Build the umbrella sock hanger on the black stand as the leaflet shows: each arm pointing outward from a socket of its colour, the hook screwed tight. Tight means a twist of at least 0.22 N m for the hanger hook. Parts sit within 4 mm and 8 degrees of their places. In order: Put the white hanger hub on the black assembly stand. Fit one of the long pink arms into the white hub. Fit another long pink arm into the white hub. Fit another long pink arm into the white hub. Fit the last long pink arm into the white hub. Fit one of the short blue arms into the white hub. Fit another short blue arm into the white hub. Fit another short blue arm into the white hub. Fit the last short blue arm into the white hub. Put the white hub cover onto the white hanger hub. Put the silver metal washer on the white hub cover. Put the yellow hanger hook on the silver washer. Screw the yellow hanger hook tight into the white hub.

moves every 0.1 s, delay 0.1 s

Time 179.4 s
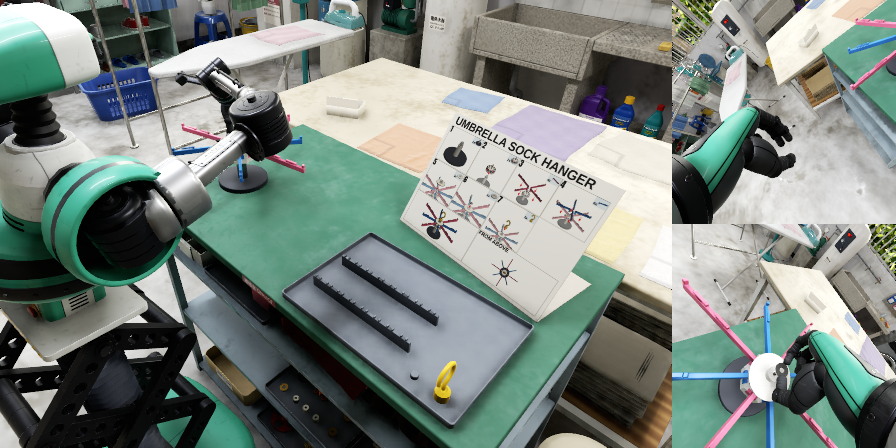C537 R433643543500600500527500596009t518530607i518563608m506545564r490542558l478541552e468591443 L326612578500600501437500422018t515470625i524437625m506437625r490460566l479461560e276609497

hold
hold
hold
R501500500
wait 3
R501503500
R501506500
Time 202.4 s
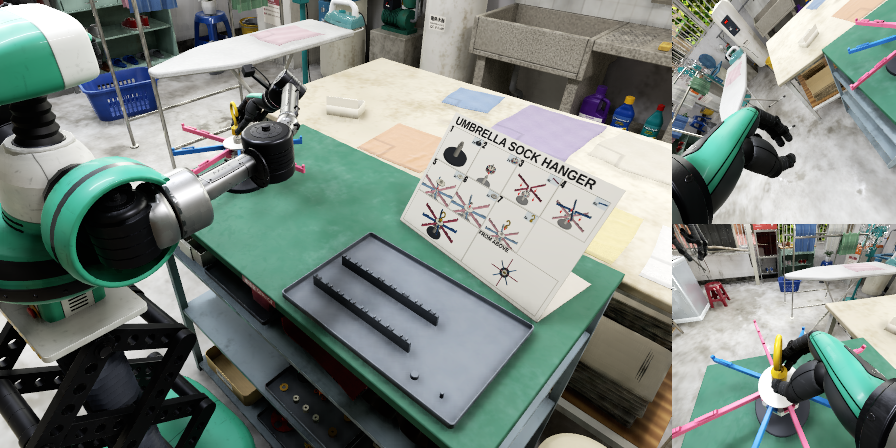C537 R434640543441579486472497596019t516528624i524563625m506562625r490543556l478542551e470605444 L326612577500600501437500422018t515470625i524437625m506437625r490460566l479461560e276609497

hold
R500504499
R500500499
R500498500
R499496500
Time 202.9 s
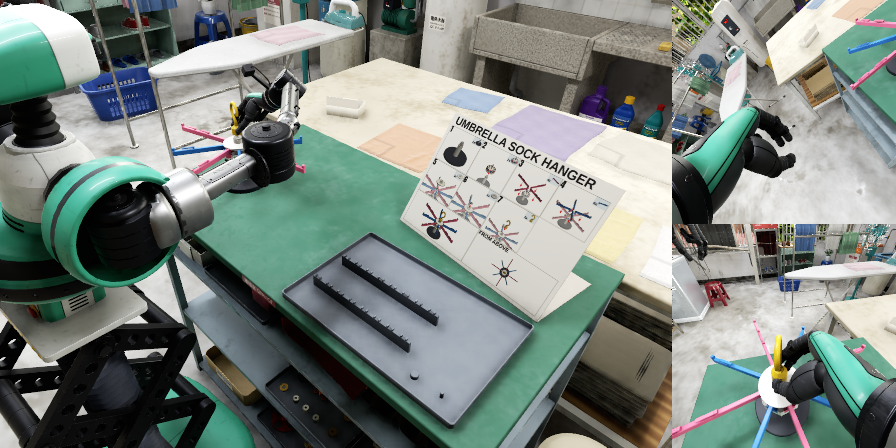C537 R434640543441579485472497596019t515528624i525562625m506562626r490543556l478542551e470605444 L326612578500600500437500422018t515470625i524437625m506437625r490460566l479461560e276609497

R499496499t501517495i497489496m500491496
Rt501514497i498491497m500492497
Ri498491497
R500499500t502515496
Rt502516496i498492497m500493497
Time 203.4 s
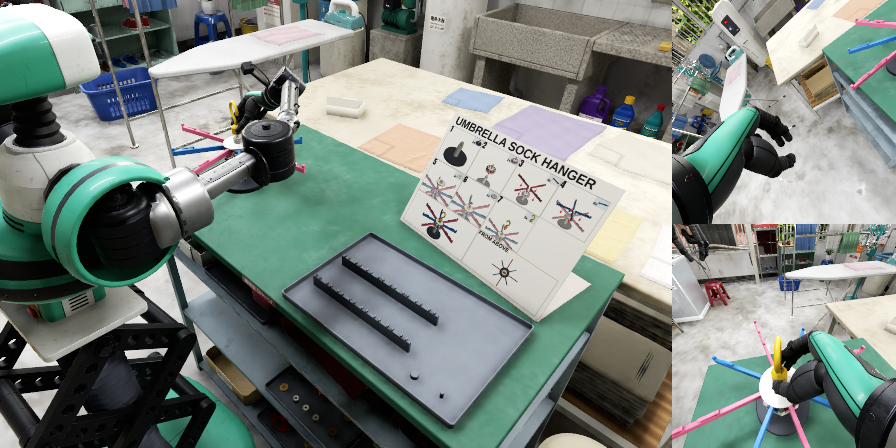C537 R434639543441579485472498596020t514527625i524561625m506562626r490543556l478542551e470604444 L326612578500600501437500422018t515470625i524437625m506437625r490460566l479461560e276609497

hold
hold
R500502500
R499504500
R499505500
R500504500
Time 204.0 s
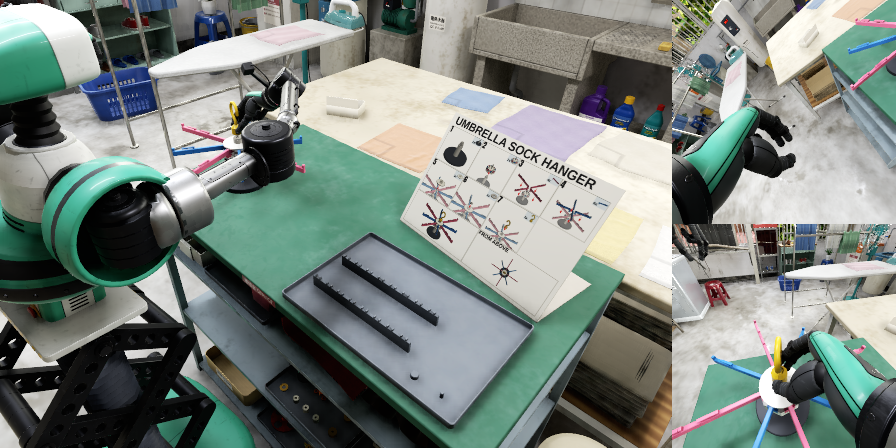C537 R433640543441579485472498596020t514527625i524561625m506562625r490543556l478542551e470605444 L326612578500600501437500422018t515470625i524437625m506437625r490460566l479461560e276609497

R501505499t502517495i498491497m500492497
R500506499t502519495i498490497
R500507500t502521493i498489496m499491496
R500508500t502522493i498488496m499490496
hold
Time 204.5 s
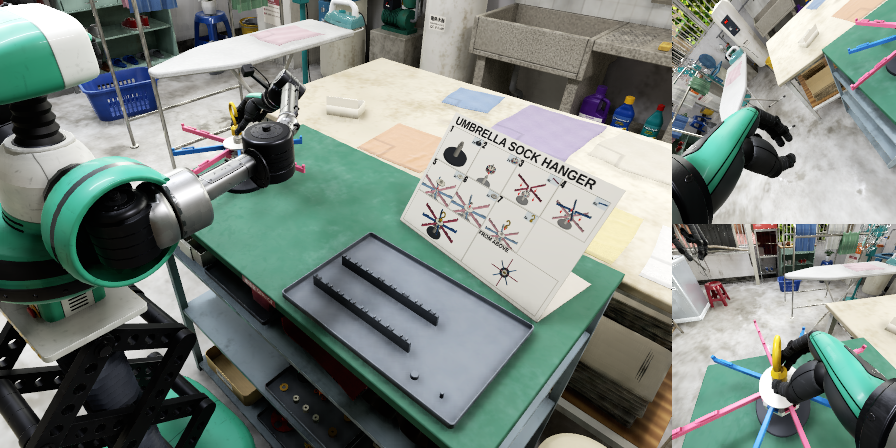C537 R433640543441579486472497596019t516528624i524562625m506562625r490543556l478542551e470605444 L326612577500600501437500422018t515470625i524437625m506437625r490460566l479461560e276609497

hold
R500504500
R500501500
R500498500
R500496500
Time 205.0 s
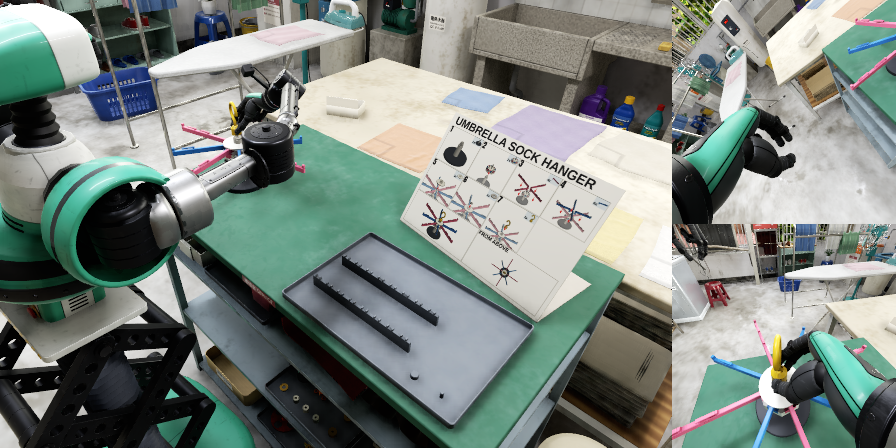C537 R434640543441579485472497596019t516528624i524562625m506562625r490543556l478542551e470605444 L326612578500600501437500422018t515470625i524437625m506437625r490460566l479461560e276609497

R500496499
Rt500515496i498491497m500493497
R500498499
R500499500t501515496
hold
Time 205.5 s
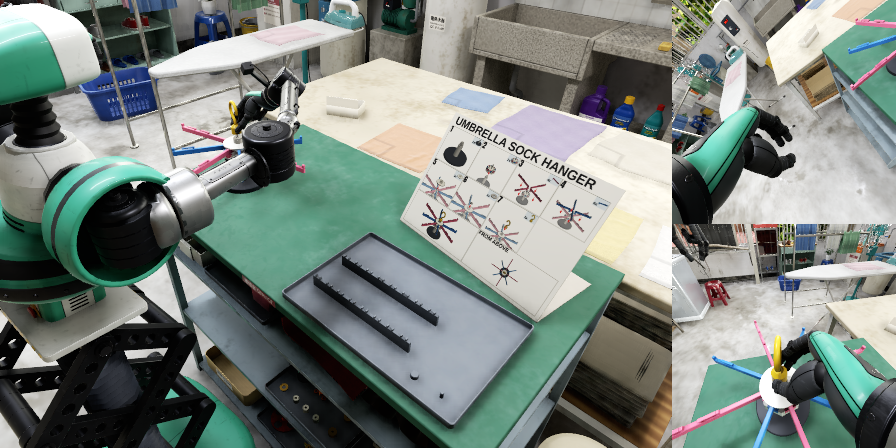C537 R434639543441579485472498596019t514528624i524561625m506562626r490543556l478542551e470605444 L326612578500600501437500422018t515470625i524437625m506437625r490460566l479461560e276609497

hold
hold
R500501500
R500503500
R500505500
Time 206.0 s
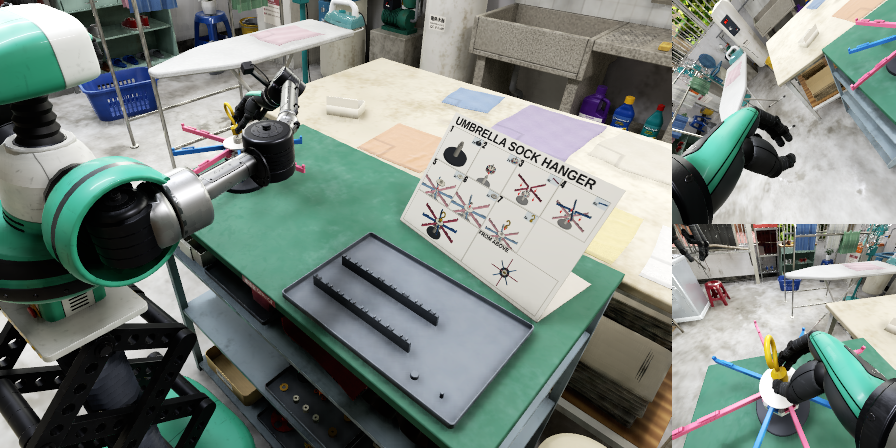C537 R434639543441579485472498596019t514528624i524560625m506562626r490543556l478542551e470605444 L326612578500600501437500422018t515470625i524437625m506437625r490460566l479461560e276609497

R500505500
R500506500t502518495m500491496
R500507500t503520494i498491497m499490496
R500507500t503522493i498489496
R500508500t502522493
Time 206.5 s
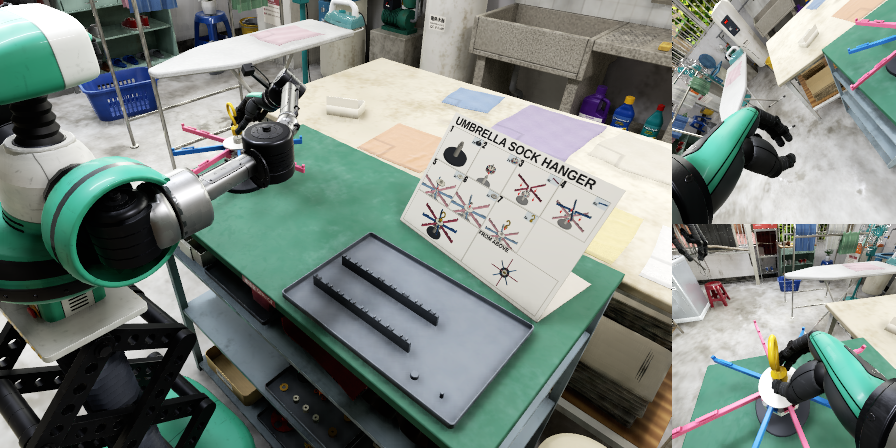C537 R434640543441579485472497596019t515527624i524561625m506561625r490543556l478542551e470606444 L326612578500600501437500422018t515470625i524437625m506437625r490460566l479461560e276609497

R499508500
hold
hold
R499504500
R499501500
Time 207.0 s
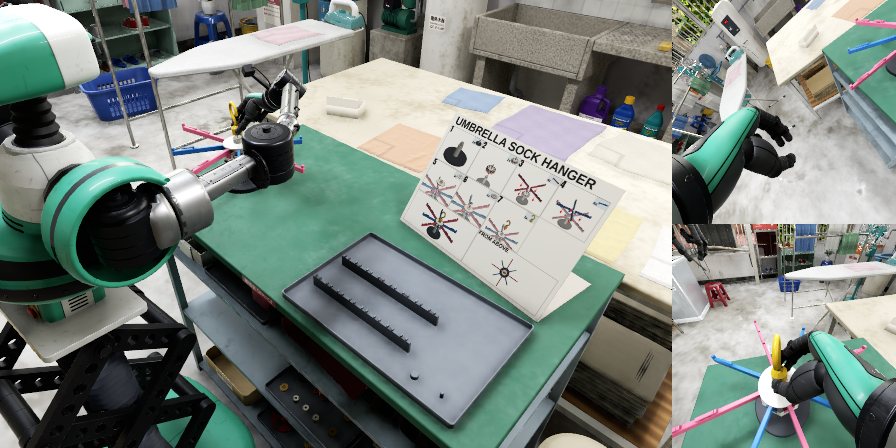C537 R434640543441579485472497596019t516528624i524561625m506561625r490543556l478542551e470606444 L326612577500600501437500422018t515470625i524437625m506437625r490460566l479461560e276609497

R499498500
R500496500
hold
Rt500515497i498492498m501492497
R500499500t500514496i498493498
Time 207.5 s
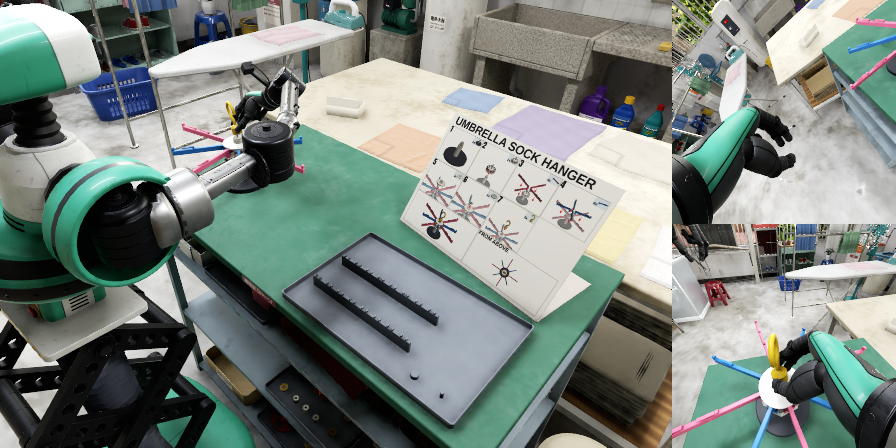C537 R434639543441579485472498596018t515528624i524560624m506562626r490543556l478542551e470605444 L326612578500600500437500422018t515470625i524437625m506437625r490460566l479461560e276609497

R500499500t501515496m500492496
hold
hold
R498502500
R497505499
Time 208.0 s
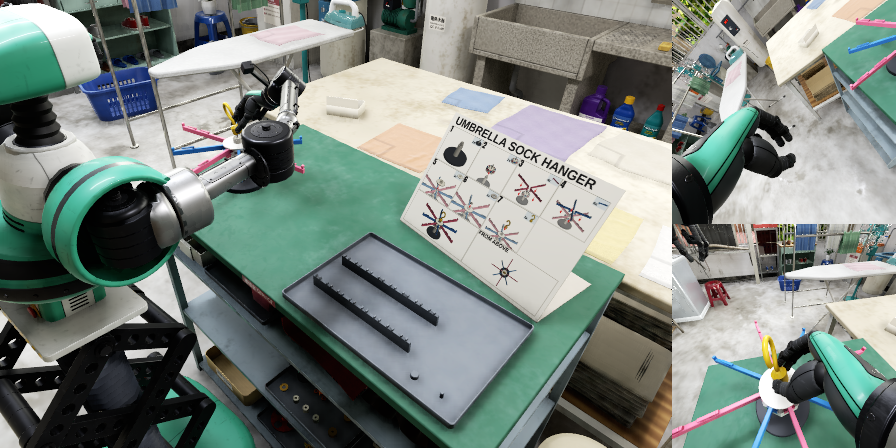C537 R434639543441579485472498596019t514528625i523560625m506562625r490543556l478542551e470605444 L326612578500600501437500422018t515470625i524437625m506437625r490460566l479461560e276609497

R497506499
R499506500t502517496
R499507500t502519494i498492497m500491496
R499507500t502521493i498490496m500490496e500500500
R499508499t501522493
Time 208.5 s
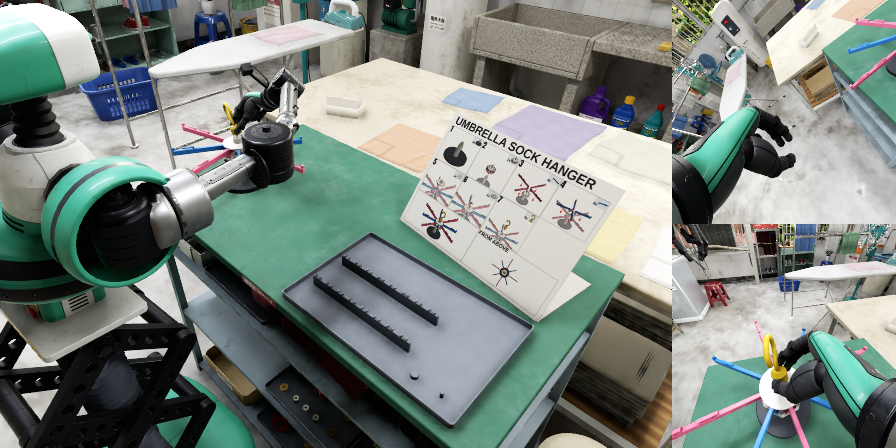C537 R433640543441579486472497596019t516528625i523561625m506561625r490543556l478542551e470605444 L326612578500600501437500422018t515470625i524437625m506437625r490460566l479461560e276609497

R499509499
hold
hold
hold
R499505500
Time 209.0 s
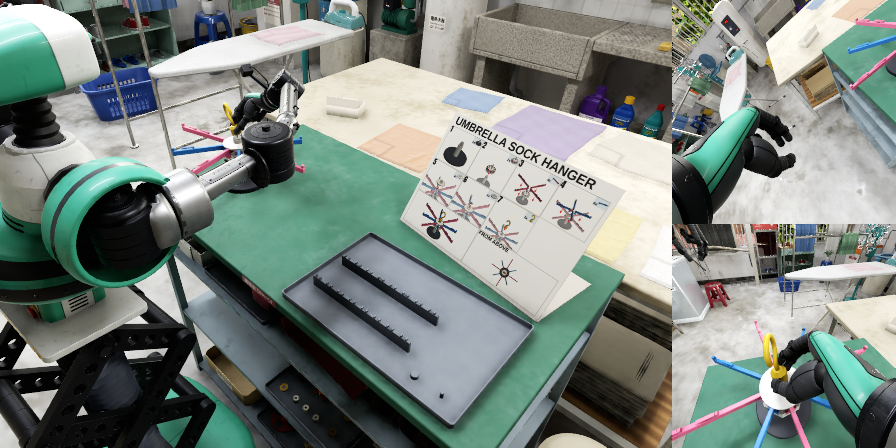C537 R433640543441579486473497596019t516528624i524562625m507561625r490543556l478542551e470605444 L326612577500600501437500422018t515470625i524437625m506437625r490460566l479461560e276609497

R499502500
R499499500t499522493
R499497499
R499497499
Rt500515496i499492498m499493497
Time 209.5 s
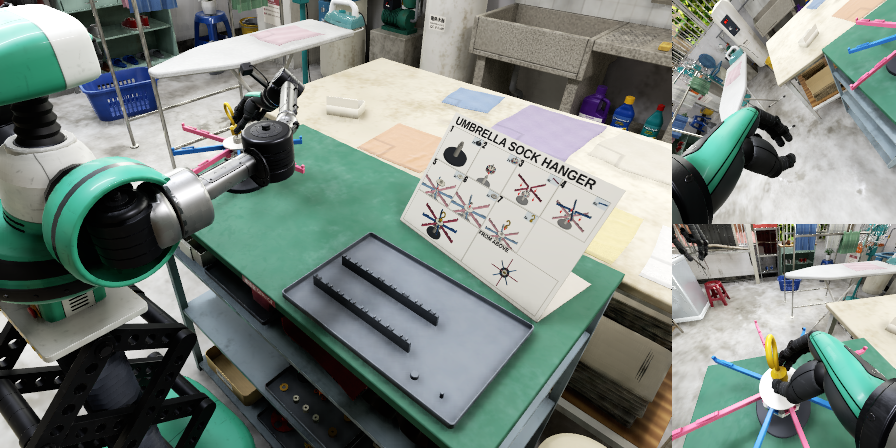C537 R433639543441579485472498596019t514528624i523561625m507562625r490543556l478542551e470605444 L326612578500600500437500422018t515470625i524437625m506437625r490460566l479461560e276609497

Rm499492497
Rt501515496
hold
hold
R500502499
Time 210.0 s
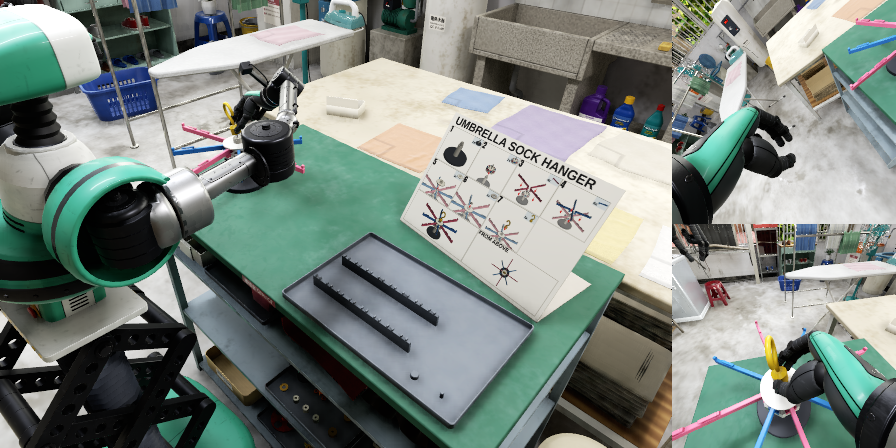C537 R433639543441579485472498596019t513528624i524560625m506563626r490543556l478542551e470605444 L326612578500600501437500422018t515470625i524437625m506437625r490460566l479461560e276609497

R501503499
R501504499
R501505499t503516496
R501506499t503518495i498492497m500490496
R501507500t503521494i498490497m500489495
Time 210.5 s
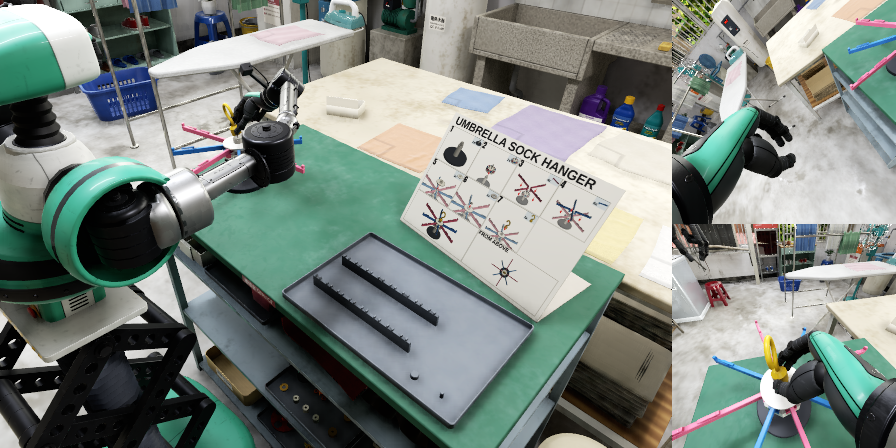C537 R433640543441579485472497596019t514528624i524561625m506562625r490543556l478542551e470605444 L326612578500600501437500422018t515470625i524437625m506437625r490460566l479461560e276609497

R500508500t502521493i498489496
R500509499
hold
hold
R500508500
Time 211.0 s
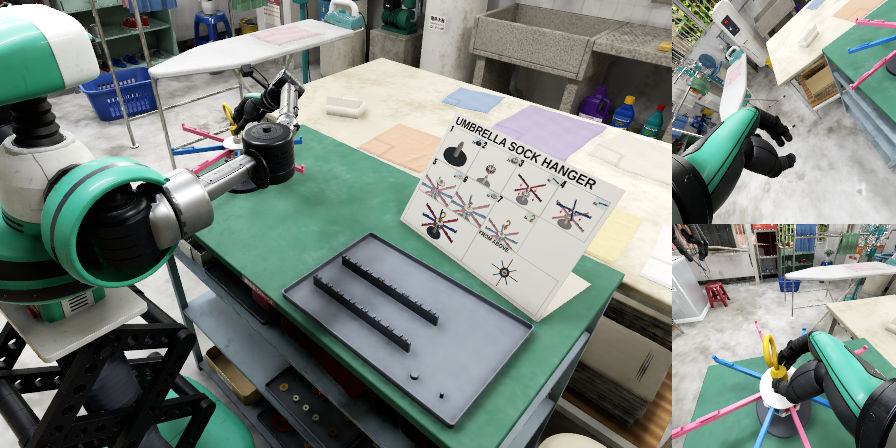C537 R433640543440579486472497596019t516528624i525562625m507562625r490543556l478542551e470606444 L326612577500600501437500422018t515470625i524437625m506437625r490460566l479461560e276609497

hold
hold
R500505499
R500501499
R500499500
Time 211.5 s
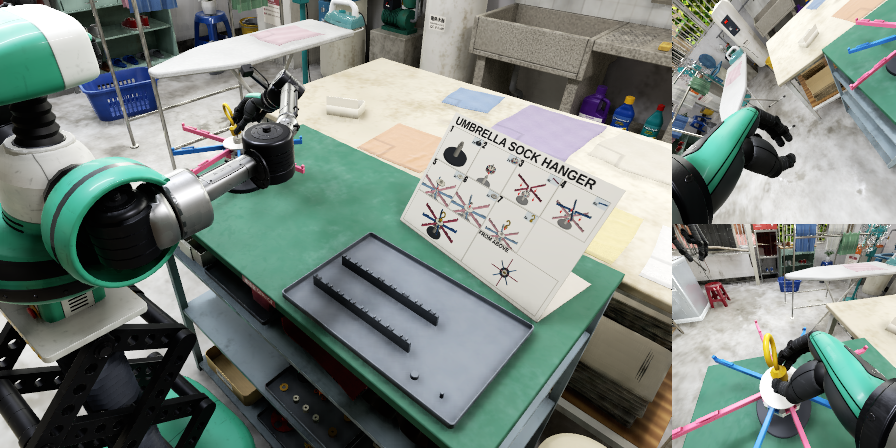C537 R433640543441579485472497596019t516528624i524562625m507562625r490543556l478542551e470605444 L326612578500600501437500422018t515470625i524437625m506437625r490460566l479461560e276609497

R500496500
hold
R500497499t501517495i498490497m499490496
Rt501514496i498492497m499492497
hold
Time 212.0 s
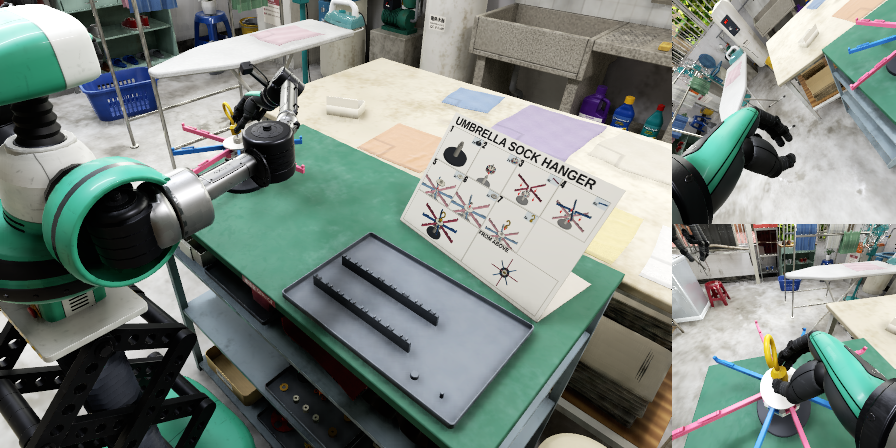C537 R433639543441579485472498596019t515528624i524561625m507562625r490543556l478542551e470605444 L326612578500600501437500422018t515470625i524437625m506437625r490460566l479461560e276609497

hold
Ri498493498
Le499498499
hold
Re500499500 Le497494496
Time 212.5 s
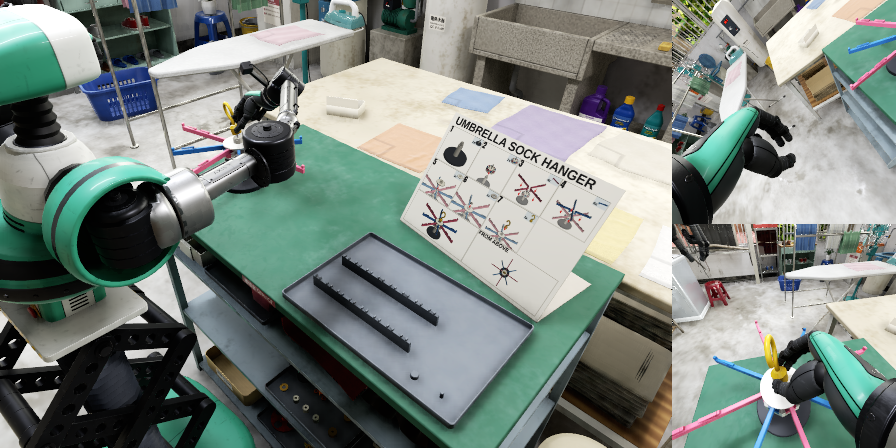C537 R433639543441579485472498596019t515528624i523561625m507562625r490543556l478542551e470604444 L326612578500600500437500422018t515470625i524437625m506437625r490460566l479461560e276609497

L506502498503501499500
L514503497506503498500
L524504496510506496500
L530506495512507494500
L534508493513508493500
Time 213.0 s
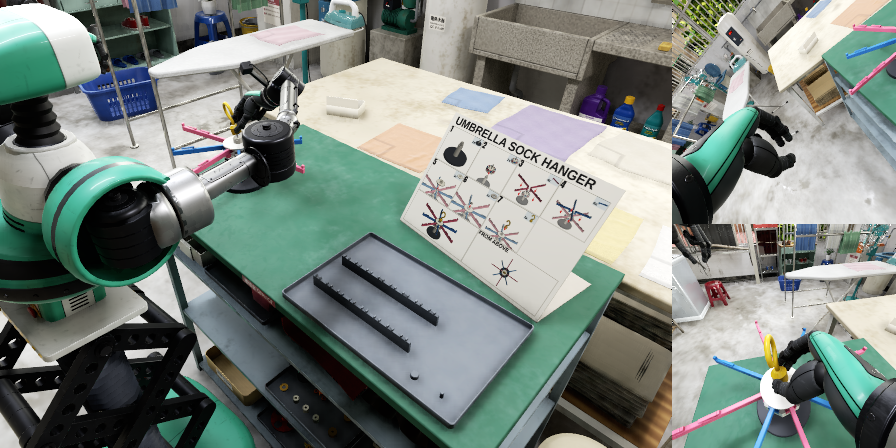C537 R433639543441579485472498596019t515528624i523561625m507562625r490543556l478542551e470604444 L333614577504599510433510426018t515470625i524437625m506437625r490460566l479461560e273609493

L535509493514508492500
L536510493514509492500
L536509494514509491500
L536509494514509490500
L535509494514508490500e498508493
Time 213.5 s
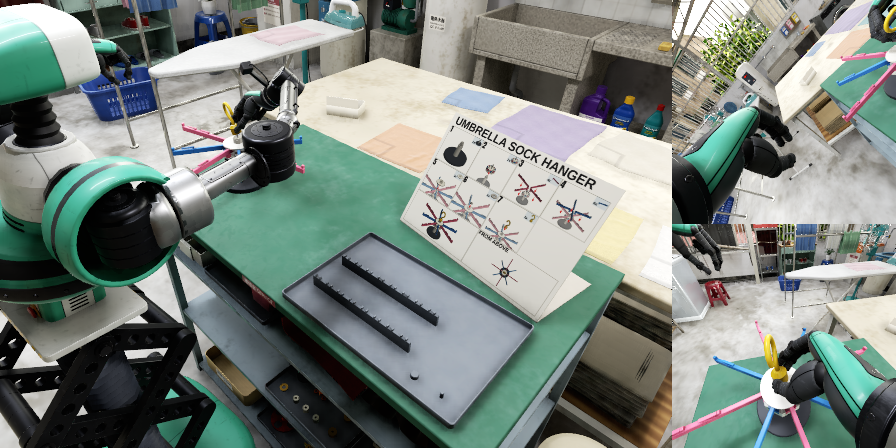C537 R433639543441579485472498596019t515528624i523561625m507562625r490543556l478542551e470604444 L352618575520593532426535442018t515470625i524437625m506437625r490460566l479461560e271612487

Re500499500 L535509494513508490500e499508496
L535510495513508490500
L535508495513509489500
L535512494512509489500
L535510495512508488500
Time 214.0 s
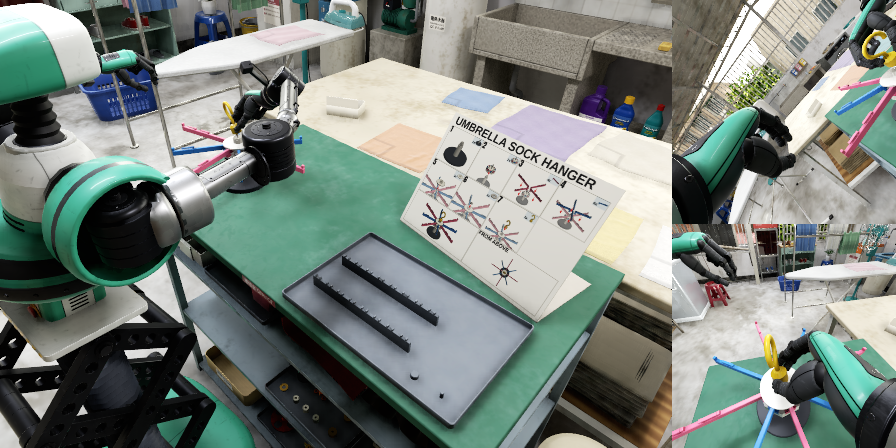C537 R433639543441579485472498596019t515528624i523561625m507562625r490543556l478542551e470604444 L372623573543577548428561466018t515470625i524437625m506437625r490460566l479461560e271614487

L536510495511508488500e507503512
L530508495509508490500e508505513
L522505497507506492500e507510510
L517504498506504494500
L516504497505504494500
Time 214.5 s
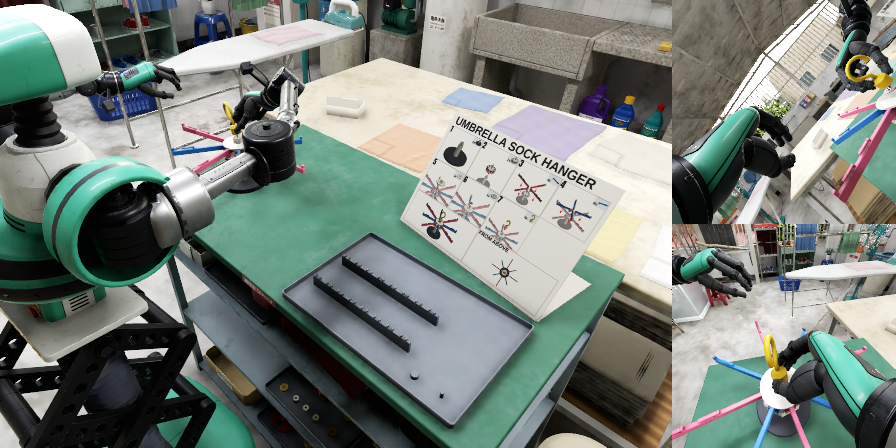C537 R433639543441579485472498596019t515528624i523561625m507562625r490543556l478542551e470604444 L385626572558562553436575483018t515470625i524437625m506437625r490460566l479461560e274617493

L514504497504503495500
L511503497503503496500
L509502497503503498500e505511503
L508500497502503497500e503502504
L506501499502501498500e502497504
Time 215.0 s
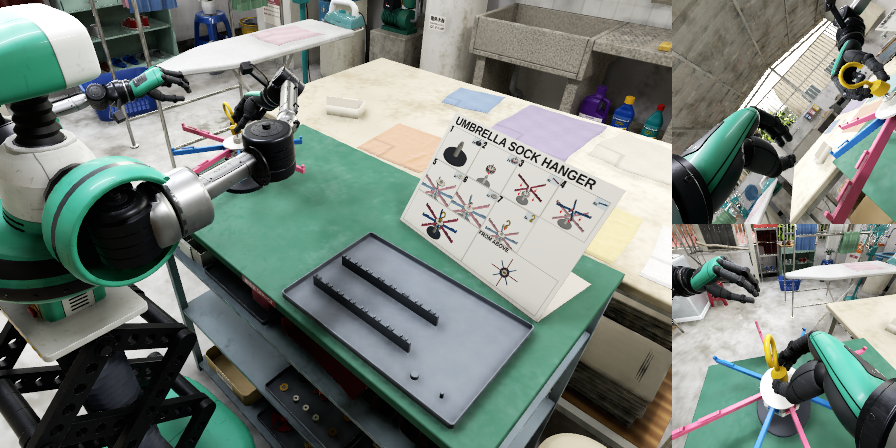C537 R433639543441579485472498596019t515528624i523561625m507562625r490543556l478542551e470604444 L391627571565555553440580491018t515470625i524437625m506437625r490460566l479461560e278626495

hold
hold
hold
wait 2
R500500500500500501500
hold
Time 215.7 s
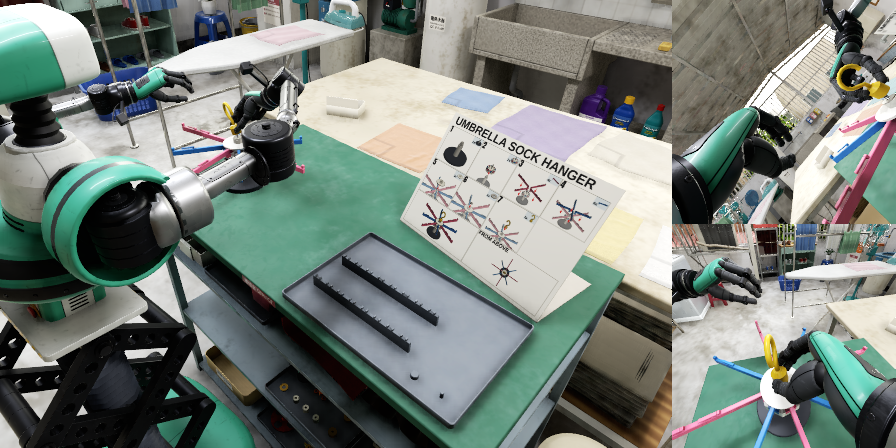C537 R433639543441579485472498596019t515528624i523561625m507562625r490543556l478542551e470604444 L392628571565553554441580492018t515470625i524437625m506437625r490460566l479461560e278626495

R500500500501500502500
R500499499501501502500
hold
R501499500500501501500
R501499500501500502500
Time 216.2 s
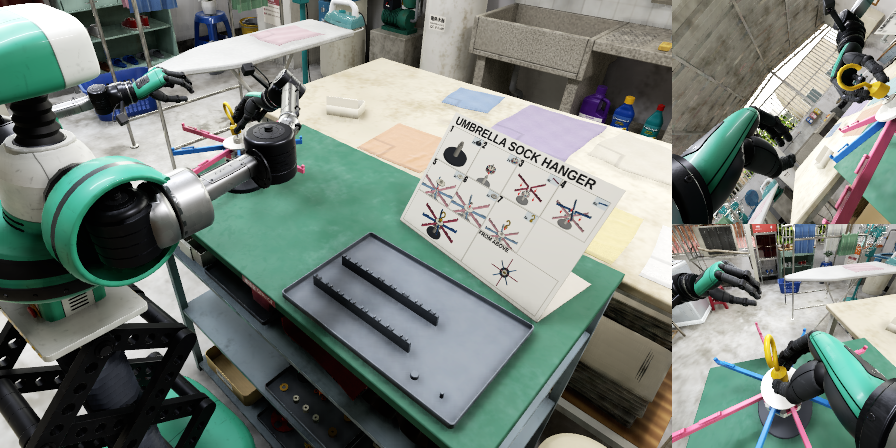C537 R433639543439578486473496596019t515528624i523561625m507562625r490543556l478542551e471605443 L392628571565553554441580492018t515470625i524437625m506437625r490460566l479461560e278626495

R500500500501500502500
R500500500501501502500
R500500500500501502500
hold
R500500499500500502500
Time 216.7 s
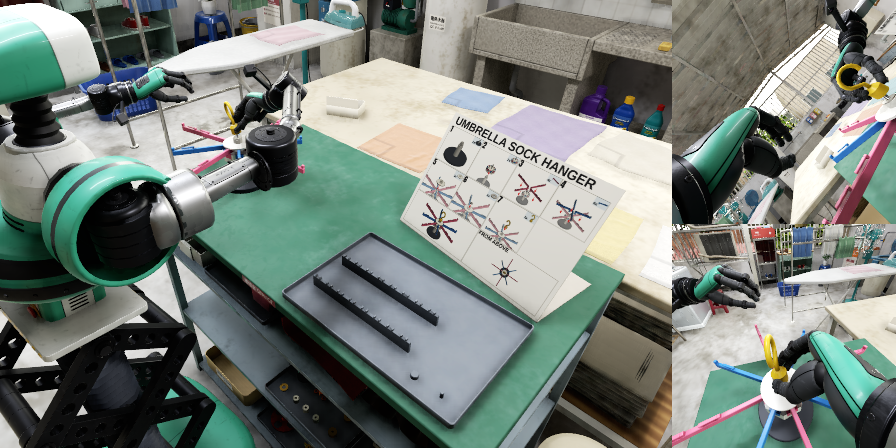C537 R433639543436576487474495597019t515528624i523561625m507562625r490543556l478542551e471606443 L392628571565553554441580492018t515470625i524437625m506437625r490460566l479461560e278626495

R500500499501501502500
R501500500
R501499500501500501500
R500499500501500502500
hold
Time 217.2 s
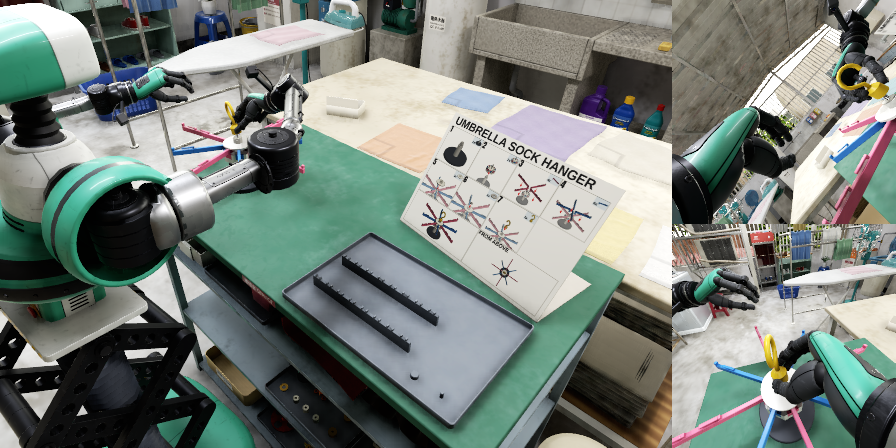C537 R433639543434574489475493597019t515528624i523561625m507562625r490543556l478542551e472608442 L392628571565553554441580492018t515470625i524437625m506437625r490460566l479461560e278626495

R500500500500501502500
hold
R501500499500501502500
R501500499501501502500
hold
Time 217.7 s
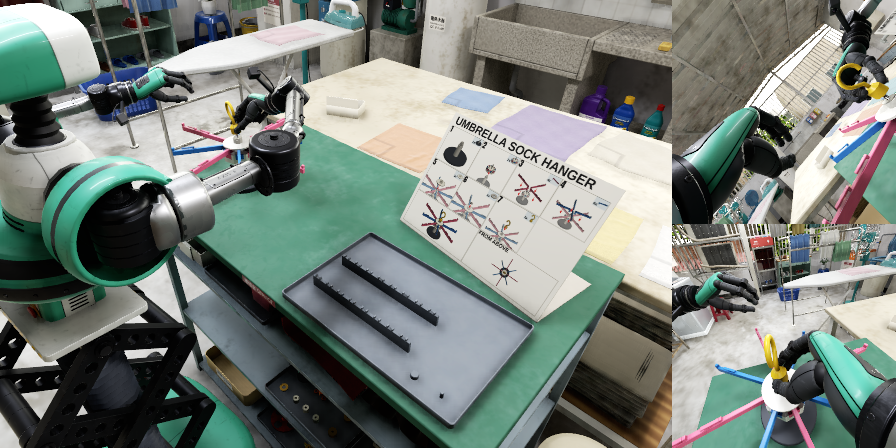C537 R433639543431572490477492597019t515528624i523561625m507562625r490543556l478542551e473609441 L392628571565553554441580492018t515470625i524437625m506437625r490460566l479461560e278626495

R500500500501500501500
R500499500501500502500
hold
R500500499500501502500
R500500499500501502500
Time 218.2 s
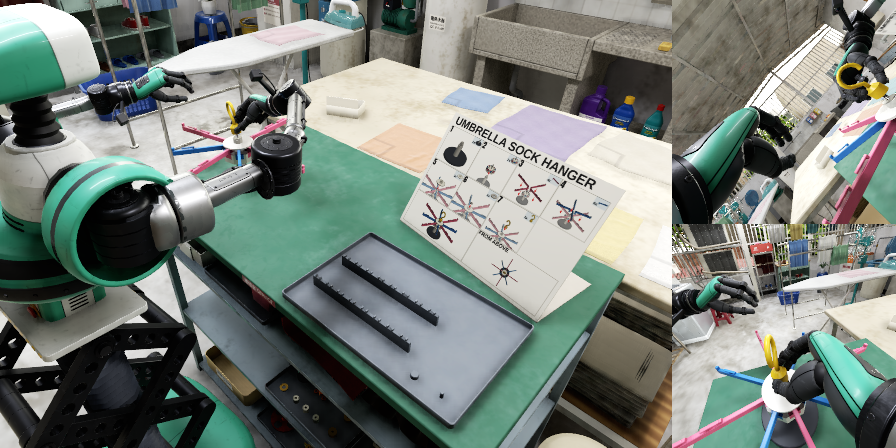C537 R433639543430570491477490597019t515528624i523561625m507562625r490543556l478542551e473610440 L392628571565553554441580492018t515470625i524437625m506437625r490460566l479461560e278626495

hold
R500499500501500502500
hold
R501500500501501502500
hold
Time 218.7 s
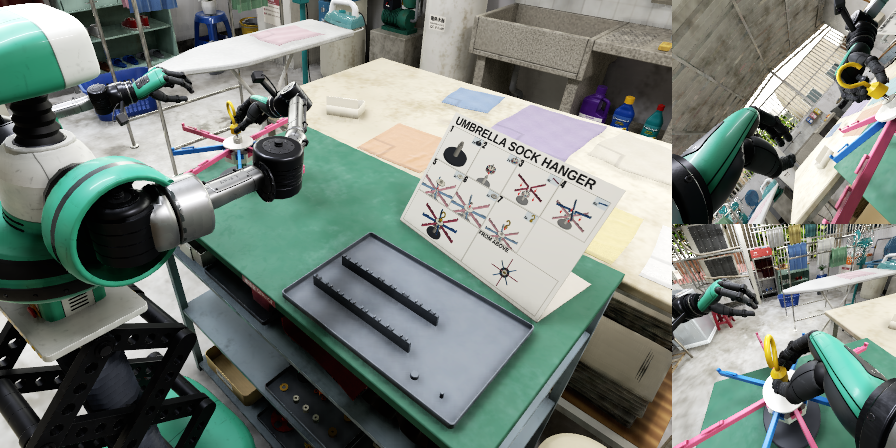C537 R433639543427568493479488597019t515528624i523561625m507562625r490543556l478542551e474611440 L392628571565553554441580492018t515470625i524437625m506437625r490460566l479461560e278626495

R501500500500501502500
hold
R500500500500501502500
hold
R500500499501501502500
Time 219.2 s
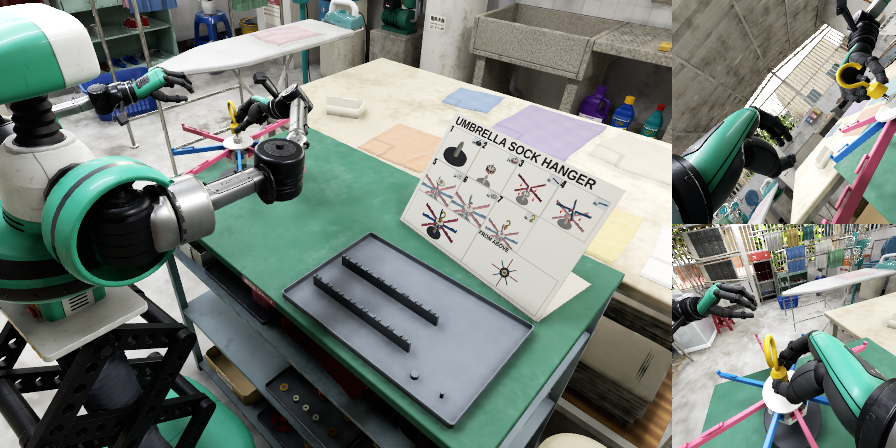C537 R433639543425566494481487597019t515528624i523561625m507562625r490543556l478542551e474612439 L392628571565553554441580492018t515470625i524437625m506437625r490460566l479461560e278626495

hold
R501500499501500502500
hold
R500500500501501502500e501508499
hold
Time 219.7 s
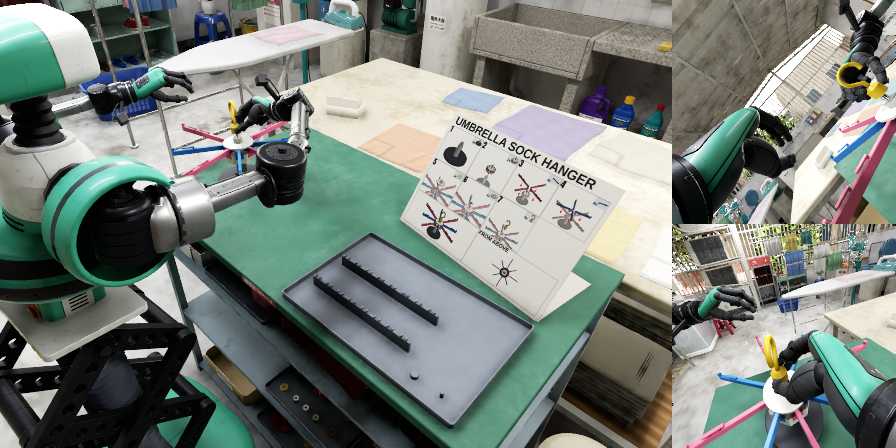C537 R434639543423564495482486597019t515528624i523561625m507562625r490543556l478542551e475614438 L392628571565553554441580492018t515470625i524437625m506437625r490460566l479461560e278626495

R500500500500501502500
R501499500
hold
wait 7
R500501499
Ri500493498m499491497
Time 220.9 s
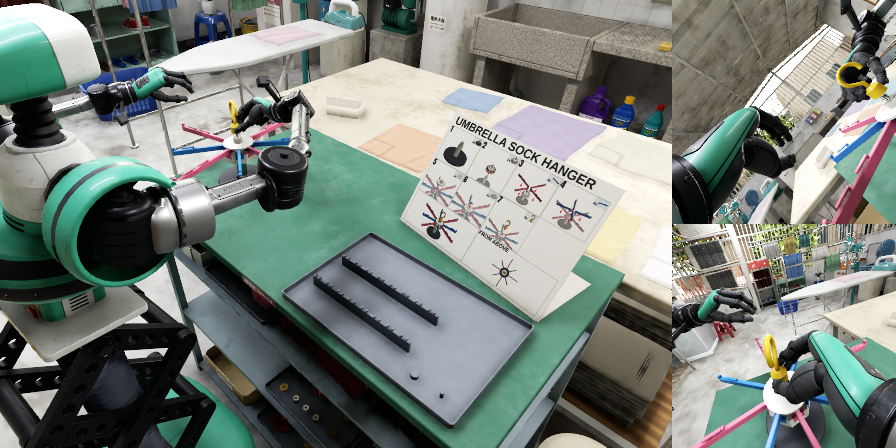C537 R434639543422562496483485597019t515528624i523561625m507562625r490543556l478542551e475616438 L392628571565553554441580492018t515470625i524437625m506437625r490460566l479461560e278626495

R500502500
R500502500
R500503500
R500503500
R500502500
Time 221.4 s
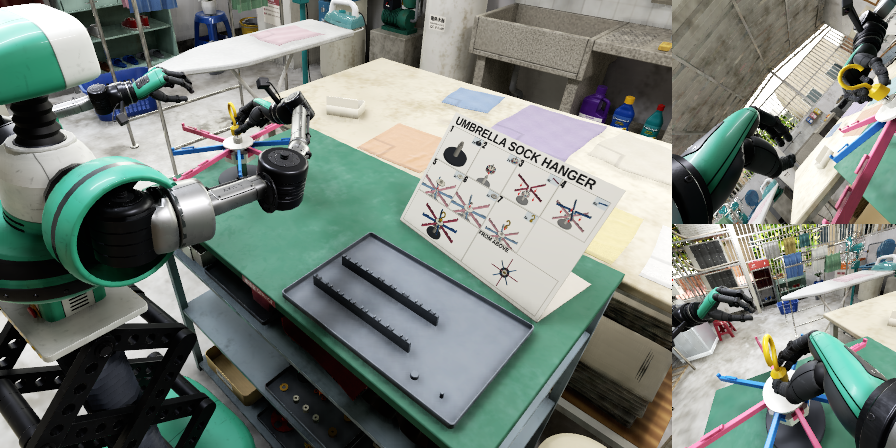C537 R434640543422562496483485597019t515528624i524560625m506562626r490543556l478542551e475616438 L392628571565553554441580492018t515470625i524437625m506437625r490460566l479461560e278626495

R500502500
R500502499
hold
hold
R500500500
